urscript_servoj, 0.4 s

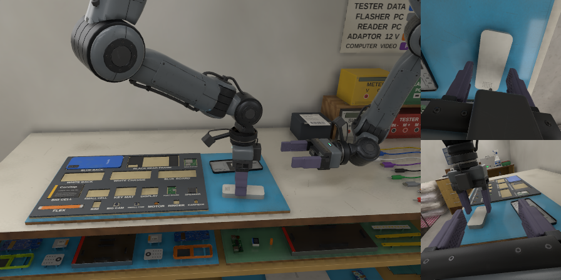R joints -13 24 -38 46 -58 61 136, 125 -104 98, 37 93 0, 93 -37 0, 87. L joints 5 25 -78 91 -25 -65 -19, 130 50 40, 0 -1 -100, -86 52 0, 58. Torso joints 692. Base. Camera -499 472 499, 81 -42 -40, -46 -89 1
servoj([-0.2267, 0.4158, -0.6671, 0.8060, -1.0185, 1.0584, 2.3756]) # right
rq_move(18) # right
servoj([0.0937, 0.4377, -1.3697, 1.5902, -0.4353, -1.1349, -0.3286]) # left
rq_move(97) # left
set_torso([0.692])
set_base([0.000, 0.000, 0.0000])

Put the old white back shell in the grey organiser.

servoj([0.1035, 0.4274, -1.3879, 1.5568, -0.4130, -1.1112, -0.3366]) # left
